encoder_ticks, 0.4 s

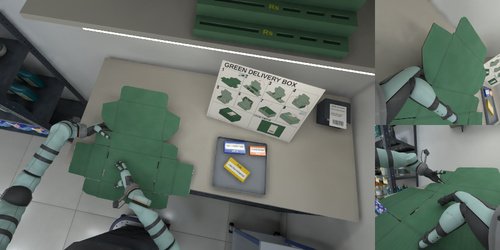R joints 21 16 -37 105 36 -45 60, 443 56 865, 3 74 -67, 96 16 22, 81, tips 11 -10 103, 18 89 104, 5 91 104. L joints 50 30 -25 56 114 -70 77, 621 105 922, -13 -99 -11, -71 2 70, 81, tips 13 10 103, 18 -89 104, 4 -89 106. Torso joints 267. Base. Camera 384 -277 1861, 34 6 -94, 19 -98 1
2283,2232,1624,3241,2463,1536,2730,81,11,-10,103,18,89,104,5,91,104,2620,2385,1767,2689,3350,1256,2920,81,13,10,103,18,-89,104,4,-89,106,267,0,0,2048

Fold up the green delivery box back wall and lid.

2315,2232,1633,3226,2546,1449,2791,81,12,-10,103,18,89,104,1,87,106,2519,2416,1826,2863,3348,1289,2792,81,13,10,103,18,-89,104,4,-89,105,266,0,0,2048
